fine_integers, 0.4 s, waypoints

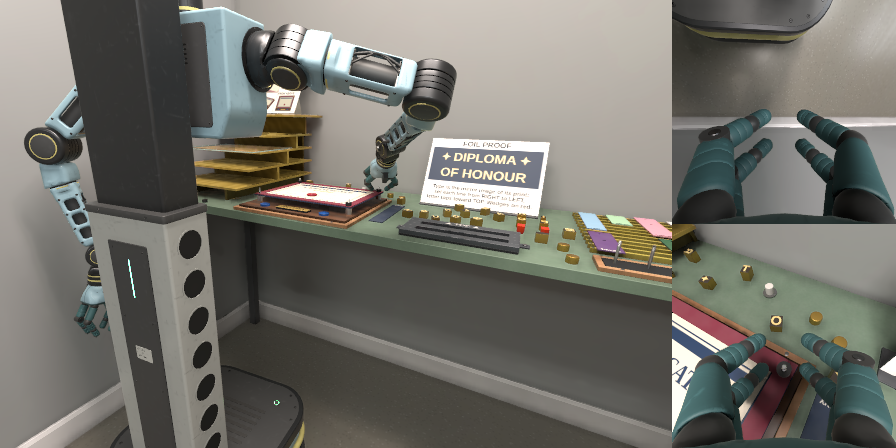R 556 -288 870, 69 32 -64, 42 -91 0, 35, tips 18 -26 131, 19 26 131, -19 25 131, -19 -26 131. L -40 358 483, -19 0 -98, -98 0 19, 25, tips 18 21 131, 19 -21 131, -19 -21 131, -19 21 131. Base. Camera -582 -608 1074, 88 37 -29, 39 -92 2
55565,-28794,86952,-26294,-5770,-12241,3524,1849,-2593,13143,1857,2551,13125,-1857,2545,13096,-1857,-2552,13143,-3951,35846,48342,21187,-21241,-2024,2543,1848,2079,13116,1857,-2084,13130,-1857,-2071,13127,-1857,2098,13125,0,0,0

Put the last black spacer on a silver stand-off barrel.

55595,-28746,91360,-26291,-5770,-12247,3456,1849,-2592,13143,1857,2518,13123,-1857,2558,13098,-1857,-2554,13159,-3945,35864,48331,21183,-21239,-2023,2555,1848,2094,13120,1857,-2137,13152,-1857,-2063,13058,-1857,2106,13149,-4,-2,0
